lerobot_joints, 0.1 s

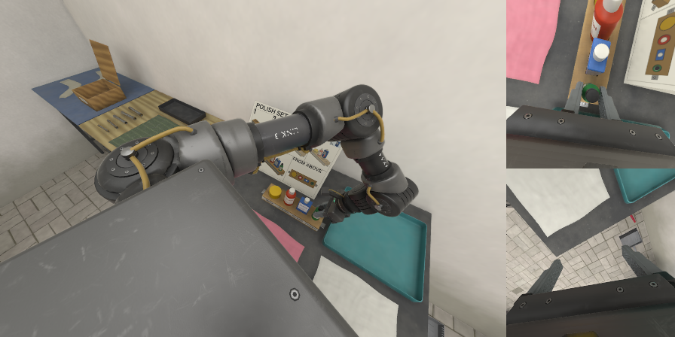R joints 108 51 -123 133 -69 -4 78, 384 -332 200, 0 0 -100, 100 0 0, 110. L joints 93 -8 -134 81 -69 16 104, 478 126 86, -13 38 -91, 95 30 -1, 29. Torso joints 842. Base. Camera 97 60 711, 39 49 -78, 79 -62 0
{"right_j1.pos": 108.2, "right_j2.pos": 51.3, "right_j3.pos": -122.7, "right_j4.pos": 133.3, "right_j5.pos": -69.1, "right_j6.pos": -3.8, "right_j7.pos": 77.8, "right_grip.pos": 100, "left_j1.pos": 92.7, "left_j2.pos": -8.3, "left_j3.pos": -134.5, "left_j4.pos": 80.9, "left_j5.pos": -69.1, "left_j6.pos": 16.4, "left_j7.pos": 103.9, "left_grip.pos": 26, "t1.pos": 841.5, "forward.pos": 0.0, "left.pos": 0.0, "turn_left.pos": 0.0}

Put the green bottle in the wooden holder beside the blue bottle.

{"right_j1.pos": 108.2, "right_j2.pos": 51.3, "right_j3.pos": -122.7, "right_j4.pos": 133.3, "right_j5.pos": -69.1, "right_j6.pos": -3.8, "right_j7.pos": 77.8, "right_grip.pos": 100, "left_j1.pos": 91.9, "left_j2.pos": -8.5, "left_j3.pos": -134.8, "left_j4.pos": 80.0, "left_j5.pos": -68.9, "left_j6.pos": 16.1, "left_j7.pos": 103.6, "left_grip.pos": 21, "t1.pos": 841.5, "forward.pos": 0.0, "left.pos": 0.0, "turn_left.pos": 0.0}
